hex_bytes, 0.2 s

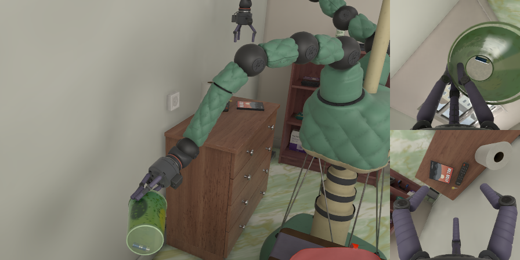R 262 232 1800, 0 100 0, -73 0 -69, 102. L -149 541 775, -56 27 -78, 36 93 6, 10. Camera 627, 1 39 92, 100 -3 0

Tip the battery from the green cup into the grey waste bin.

80080080080080080000187A80B7AC95675E932FFF
